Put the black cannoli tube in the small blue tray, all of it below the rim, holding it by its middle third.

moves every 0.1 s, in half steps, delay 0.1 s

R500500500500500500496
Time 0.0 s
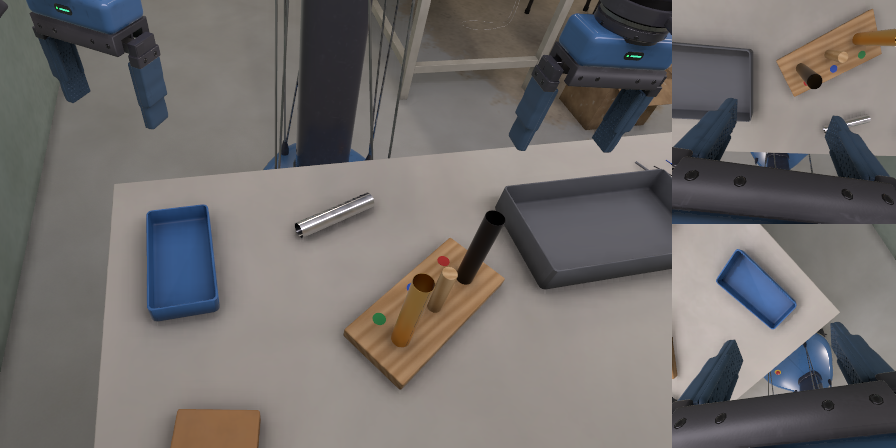C551 R446589359502600495408504538094e458557437 L569585353495600494401495487094e571547434

R523502502496496499500 L504500499496498499500
R556508507491492497492 L512498498489496498500
R581512513485486496500 L520498501483492497500
R596512515481482497490 L527498502479490497500
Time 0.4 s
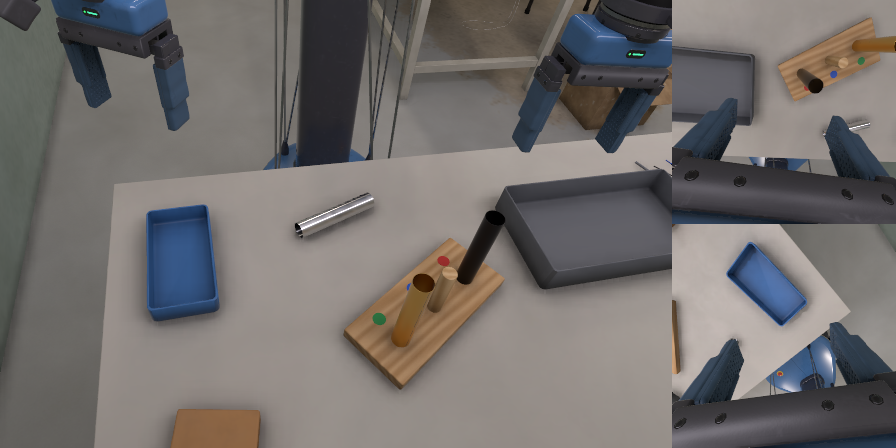C551 R457591360504599488406508532086e461560442 L571585353497599487401495484094e572549437

R602512514481480495500 L529498501477490496500
R606514513479480495496 L528498499475490496500
R607516511477480496500 L528498497473490496500
R607518511477480496497 L530498497473490496500
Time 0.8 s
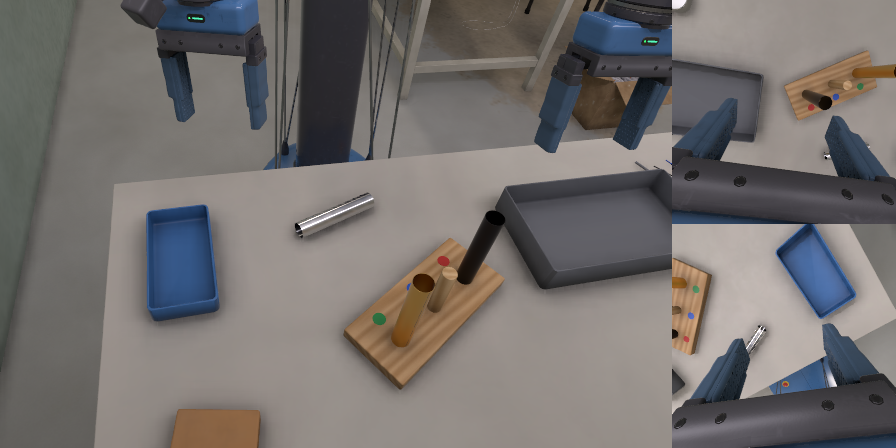C551 R480594363509596474402514516078e467563453 L577584352501595468403494477094e573555447

R607518511477480498500 L530498497473490496500
R609518509475478498496 L530498499473490498500
R608518507474478500500 L532496499473488498500
R608520507474480500496 L532496499473490498500
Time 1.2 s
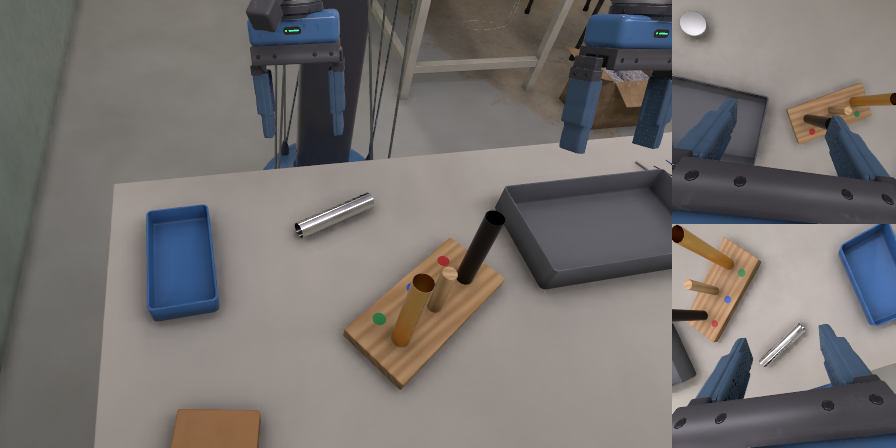C551 R504598364515590459401515497071e469565462 L584584352506586450405490471094e574560457

R608522505476482500500 L530496499473492498500
R608522503474482500496 L528496499474490500500
R607524499474480502500 L528496499474490500500
R605528495474482504496 L526494500474492500500
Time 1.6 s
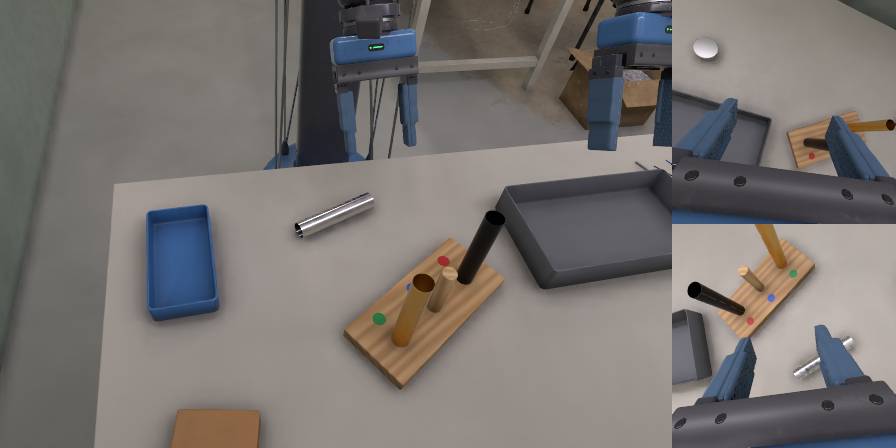C551 R528603365520581445403511480064e472565464 L591583352510575434407484467094e574563466

R599532488474484504500 L522496500478494500500
R592536481476484504496 L518496499480494501500
R578538471478486504500 L512498498486496500500
R559542462480490503500
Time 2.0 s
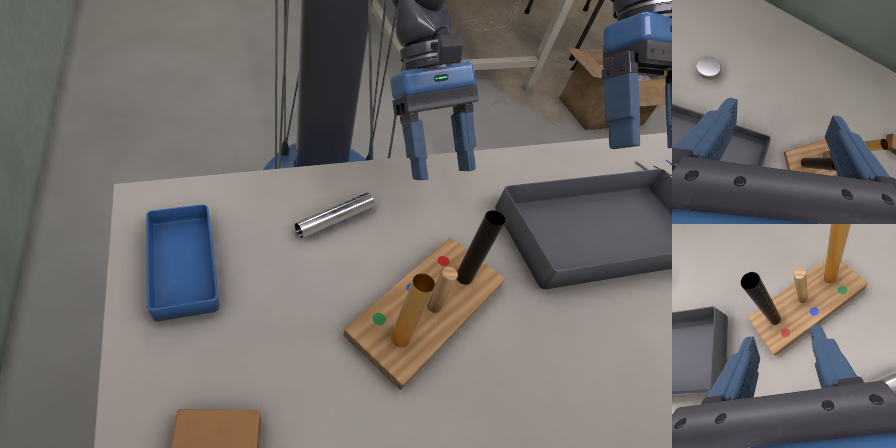C551 R548611361525571434405503468056e479563458 L595582351513564425409478466094e574564472

R536532470488492502500
R514514486
hold
hold
